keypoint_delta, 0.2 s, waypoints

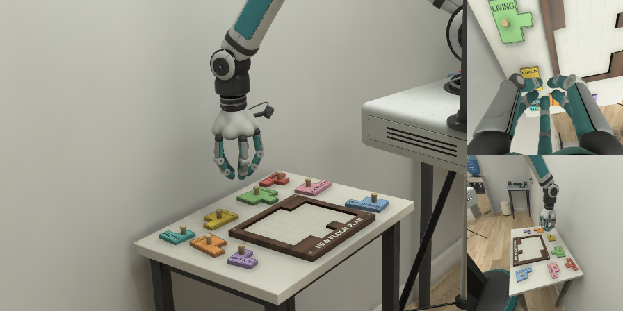R -28 623 1664, 1 100 0, -30 0 -95, 25, tips 0 -21 147, 19 -6 146, 12 16 147, -12 16 147, -19 -6 146. Base. Camera 752, -2 33 94, 100 6 0

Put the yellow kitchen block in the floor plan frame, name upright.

R473521505481501506513500493t500500500i500500500m500500500r500500500l500500500
